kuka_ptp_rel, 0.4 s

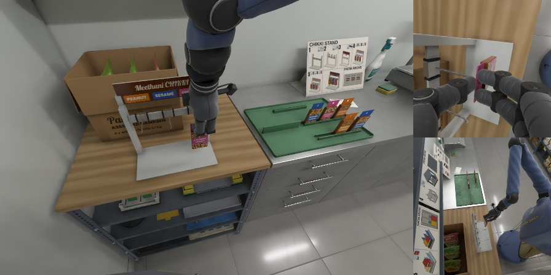R joints 130 9 -98 130 -63 7 0, 517 171 210, 32 19 -93, -76 -53 -37, 0, tips 0 -19 177, 15 2 172, -15 0 171. Torso joints 644. Base. Camera 133 24 553, 68 22 -70, 31 -95 0

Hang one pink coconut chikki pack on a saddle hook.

PTP_REL {A1 -0.53, A2 -0.76, A3 -0.65, A4 -1.61, A5 -0.15, A6 -0.71, A7 -1.17}
GRIP(0.6)
